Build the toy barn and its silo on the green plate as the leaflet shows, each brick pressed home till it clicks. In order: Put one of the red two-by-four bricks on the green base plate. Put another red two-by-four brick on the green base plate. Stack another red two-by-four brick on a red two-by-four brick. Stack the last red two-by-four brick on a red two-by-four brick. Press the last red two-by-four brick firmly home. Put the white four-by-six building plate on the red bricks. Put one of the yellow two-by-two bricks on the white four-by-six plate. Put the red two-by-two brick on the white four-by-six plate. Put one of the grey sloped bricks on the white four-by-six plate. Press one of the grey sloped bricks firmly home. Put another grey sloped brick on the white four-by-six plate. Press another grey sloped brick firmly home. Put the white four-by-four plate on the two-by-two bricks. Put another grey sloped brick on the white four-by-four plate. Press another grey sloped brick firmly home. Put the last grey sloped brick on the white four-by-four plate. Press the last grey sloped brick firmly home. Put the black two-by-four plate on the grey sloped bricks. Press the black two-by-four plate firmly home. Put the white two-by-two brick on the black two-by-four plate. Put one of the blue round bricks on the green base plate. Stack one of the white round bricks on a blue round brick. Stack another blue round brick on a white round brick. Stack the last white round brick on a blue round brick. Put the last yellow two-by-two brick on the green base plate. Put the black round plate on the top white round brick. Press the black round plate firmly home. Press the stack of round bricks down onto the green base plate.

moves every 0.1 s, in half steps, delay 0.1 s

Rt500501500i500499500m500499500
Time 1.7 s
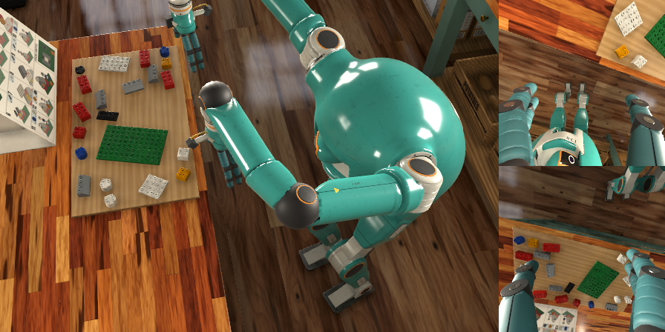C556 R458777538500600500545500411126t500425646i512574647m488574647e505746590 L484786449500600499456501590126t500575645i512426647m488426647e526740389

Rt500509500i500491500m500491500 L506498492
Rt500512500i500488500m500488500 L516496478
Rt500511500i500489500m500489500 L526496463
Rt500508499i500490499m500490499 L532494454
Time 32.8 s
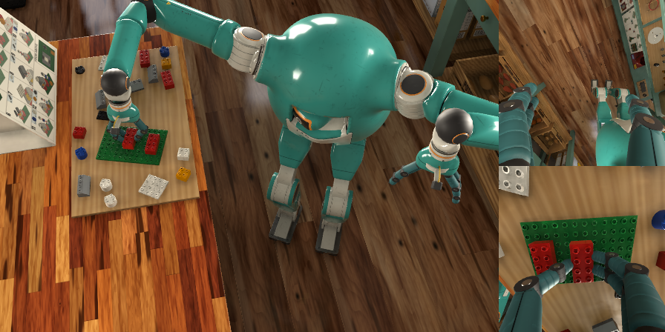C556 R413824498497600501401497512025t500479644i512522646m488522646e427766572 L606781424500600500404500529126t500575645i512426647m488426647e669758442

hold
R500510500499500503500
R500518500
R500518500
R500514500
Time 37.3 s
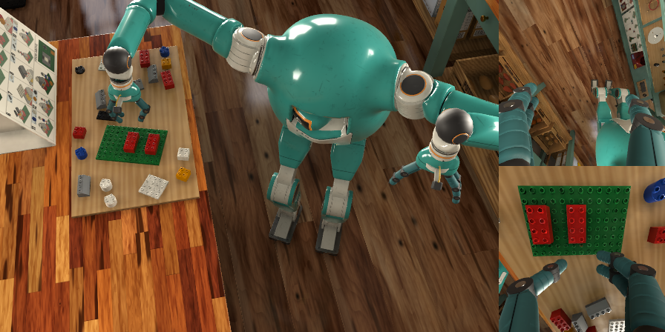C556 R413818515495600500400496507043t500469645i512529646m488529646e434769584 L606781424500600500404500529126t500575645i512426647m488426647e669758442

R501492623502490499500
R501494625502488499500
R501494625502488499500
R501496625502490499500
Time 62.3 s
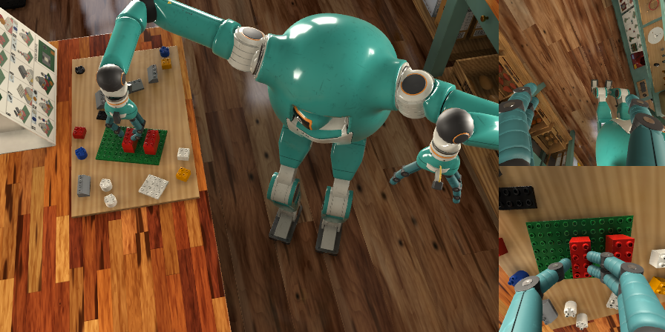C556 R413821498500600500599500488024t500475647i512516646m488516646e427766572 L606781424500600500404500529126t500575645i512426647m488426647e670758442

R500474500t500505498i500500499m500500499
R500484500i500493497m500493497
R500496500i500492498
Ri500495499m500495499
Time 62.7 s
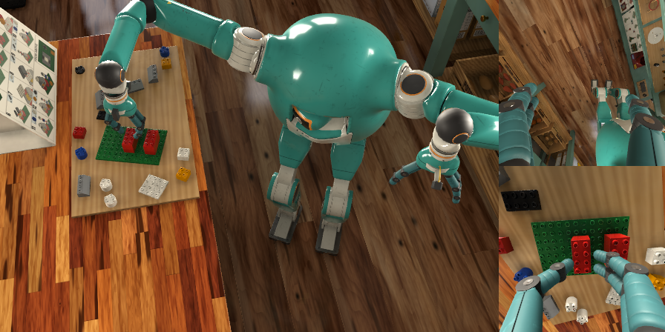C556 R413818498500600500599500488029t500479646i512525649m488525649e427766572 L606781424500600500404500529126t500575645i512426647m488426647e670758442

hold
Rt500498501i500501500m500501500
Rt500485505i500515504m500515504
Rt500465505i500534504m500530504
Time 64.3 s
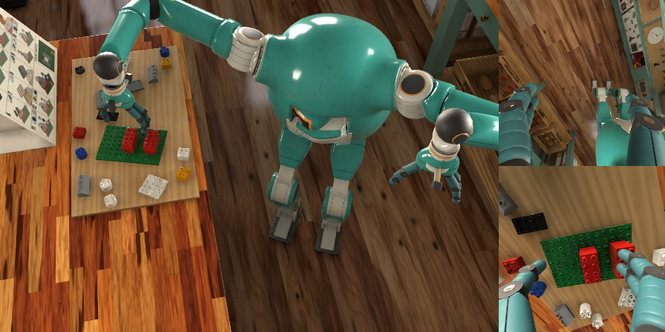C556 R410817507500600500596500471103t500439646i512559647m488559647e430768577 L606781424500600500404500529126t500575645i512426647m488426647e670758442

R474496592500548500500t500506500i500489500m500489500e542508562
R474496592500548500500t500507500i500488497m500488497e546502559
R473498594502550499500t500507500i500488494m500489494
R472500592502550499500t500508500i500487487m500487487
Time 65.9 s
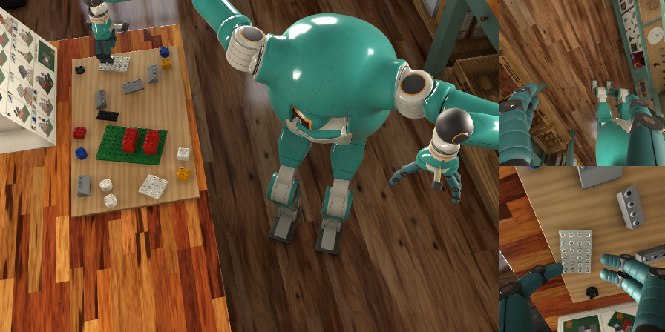C556 R388820580500600500494500400050t500466633i512533633m488533633e457773607 L606781424500600500404500529126t500575645i512426647m488426647e670758442

R496518508
R499516503
R500510500
R500504500
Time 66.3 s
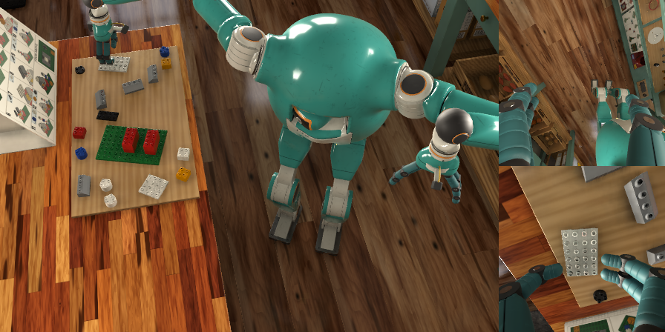C556 R388824582500600500490500400051t500465632i512534633m488534633e458775607 L606781424500600500404500529126t500575645i512426647m488426647e670758442

hold
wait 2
R500510500
R500522500
R500534500
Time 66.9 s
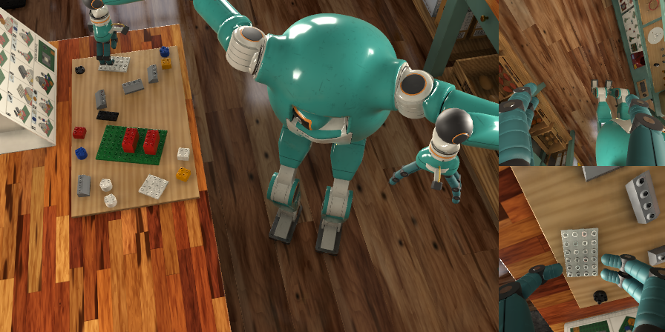C556 R388824582500600500491500400051t500465632i512534633m488534633e458776607 L606781424500600500404500529126t500575645i512426647m488426647e670758442

R501540502
R501534502
R500522500
R500514500
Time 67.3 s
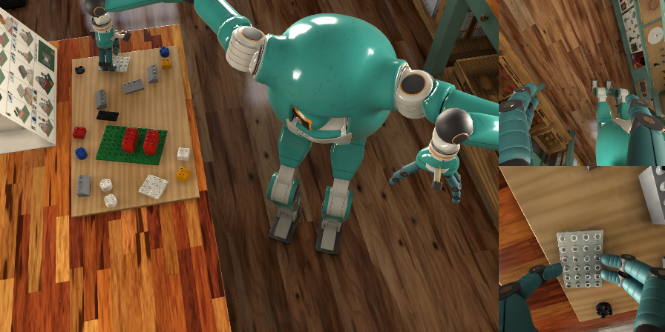C556 R388832582500600500491500400051t500465632i512534633m488534633e458780608 L606781424500600500404500529126t500575645i512426647m488426647e670758442

R500510500t500504498i500496498m500496498
R500506500t500505498i500495498m500495498
Rt500501499m500500499
Rt500501500i500500501m500499500
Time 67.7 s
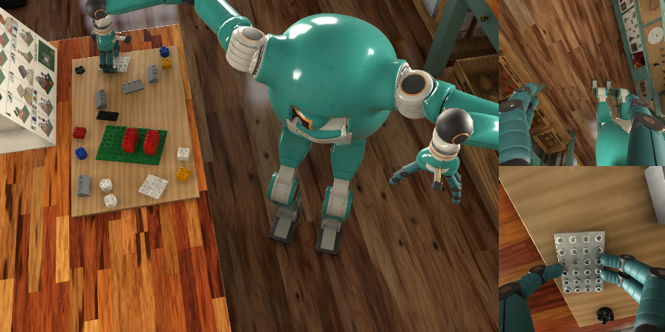C556 R387834582500600500491500400049t500466631i512532631m488533632e458781608 L606781424500600500404500529126t500575645i512426647m488426647e670758442

Rt500503500i500499500m500498500
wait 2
R500500500
R500496500
R500488500
R500480500
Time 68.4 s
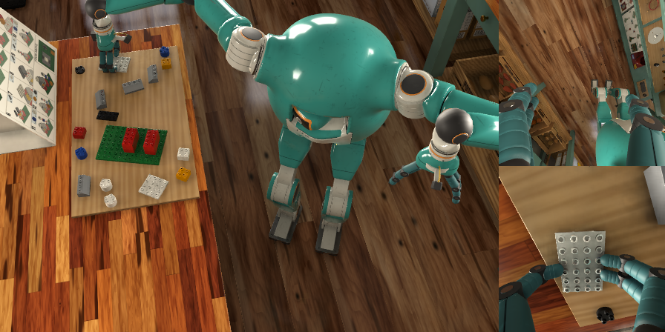C556 R388834582500600500491500400048t500467631i512532632m488532632e458780608 L606781424500600500404500529126t500575645i512426647m488426647e670758442

R500474500
R499468498
R502464493
R505464484
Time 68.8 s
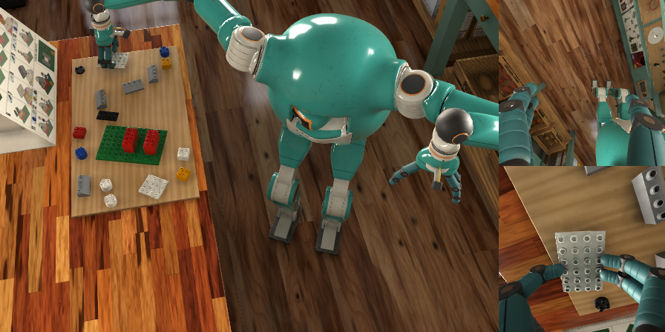C556 R388829582500600500491500400048t500467631i512532632m488532632e458778608 L606781424500600500404500529126t500575645i512426647m488426647e670758442

R516468457500502500500
R527472427
R537476403
R541480389e479484486
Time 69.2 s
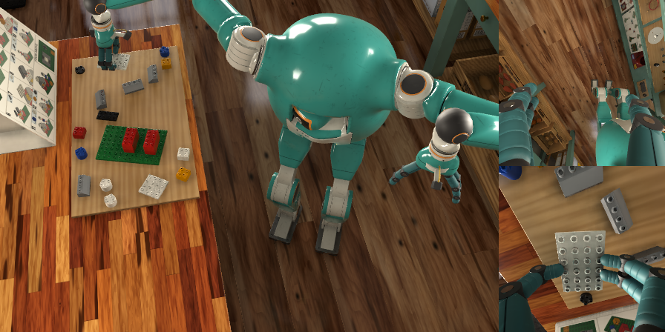C556 R391822573500600500490500401048t500467631i512532632m488532632e457775607 L606781424500600500404500529126t500575645i512426647m488426647e670758442

R543484384
R545488381499502498500
R545490383
R543492384
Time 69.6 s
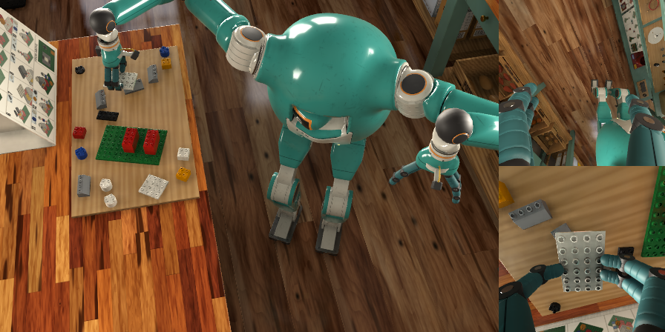C556 R402818546500600501489501401048t500467631i512532632m488532632e451772603 L606781424500600500404500529126t500575645i512426647m488426647e670758442

R543492384
R545494381
R543496382
R542498386500502500500e448472426
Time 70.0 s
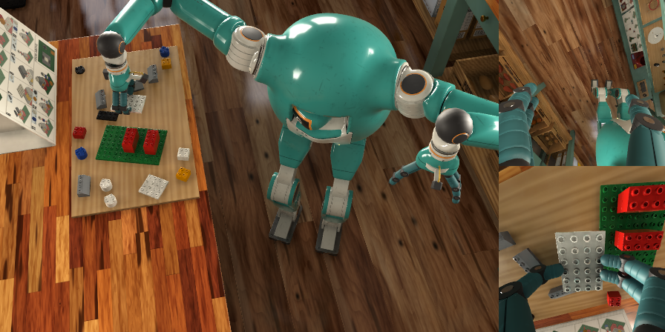C556 R411816521500600501489501401048t500467631i512532632m488532632e440769592 L606781424500600500404500529126t500575645i512426647m488426647e670758442

R537498403
R533500418 L500500500
R523502438
R515506460497500499500
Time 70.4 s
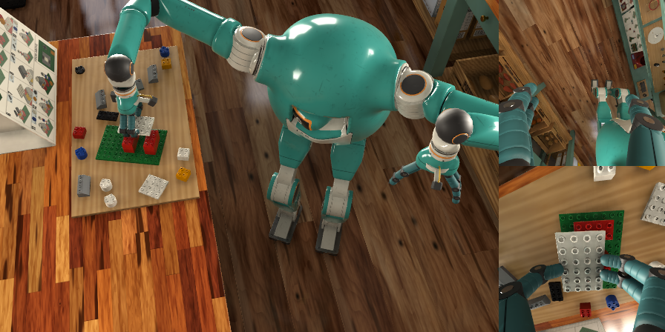C556 R419816501500600501488501401048t500467631i512532632m488532632e430764576 L606781424500600500404500529126t500575645i512426647m488426647e669758442

R507510481
R503514495
R499512498
hold
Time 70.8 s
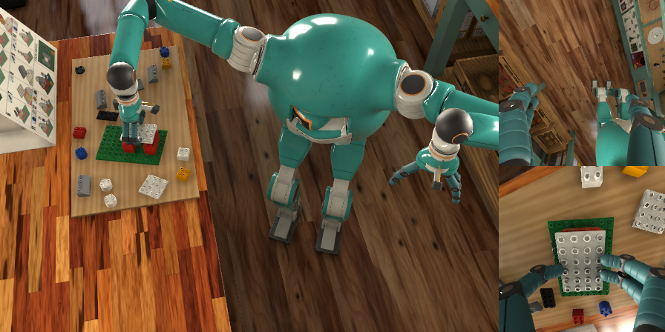C556 R421818497500600500488500401048t500467631i512532632m488532632e428763572 L606781424500600500404500529126t500575645i512426647m488426647e669758442

R500502500
hold
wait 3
R501506502497498503500
R501512502495496504500
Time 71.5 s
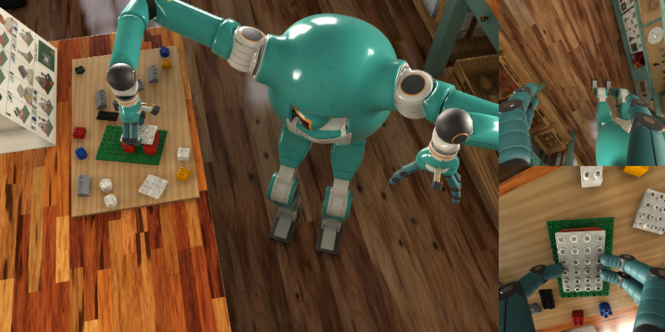C556 R421819497500600500488500401048t500467631i512532632m488532632e428763572 L606781424500600500404500529126t500575645i512426647m488426647e669758442

R502514499
R500512500
R500510500e498512501
R500506500e497518503
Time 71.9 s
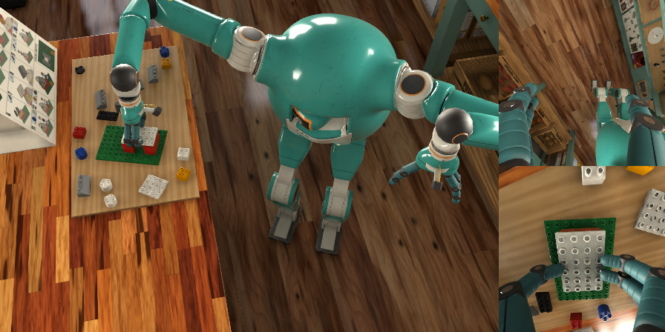C556 R421822497499600498490498401048t500467631i512532632m488532632e429764573 L606781424500600500404500529126t500575645i512426647m488426647e669758442

hold
hold
hold
hold
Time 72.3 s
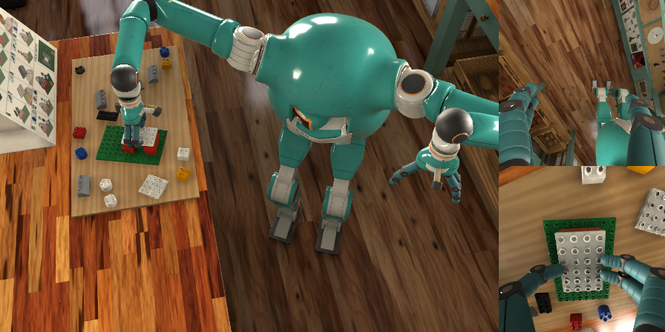C556 R421822497499600497490497401048t500467631i512532632m488532632e428766573 L606781424500600500404500529126t500575645i512426647m488426647e670758442

R500510500497500499500t500504498i500497499m500497499
R500514500493500498500t500507498i500494499m500495499
R501518502489500499500t500509497i500493498m500494498
R501522502489500499500t500508498m500494499
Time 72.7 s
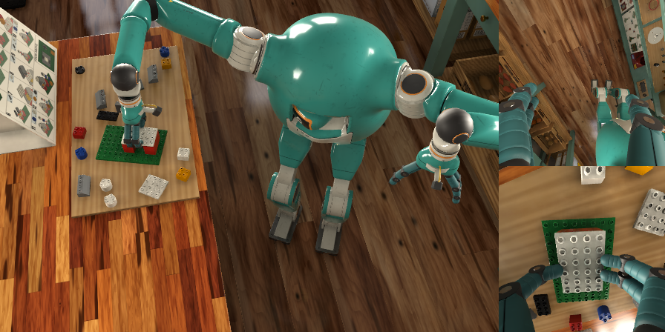C556 R421822497499600494490494401049t500467629i512532632m488532631e429767575 L606781424500600500404500529126t500575645i512426647m488426647e670758442

R500524500494500500500t500508499i500493498
R500524500t500506501i500494499m500494499
Rt500504502i500495499m500495499
R499524498499500498500t500503503i500496500m500496500
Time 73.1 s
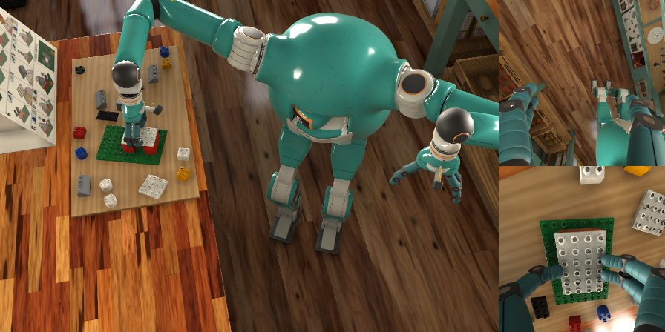C556 R421823497498599490490490401049t500467627i512533631m488533631e430769578 L606781424500600500404500529126t500575645i512426647m488426647e670758442

Rt500502503i500497500m500497500
R500522500t500502503i500498500m500498501
R500522500502500499500t500501503
R499522498511500496500i500499500m500499501
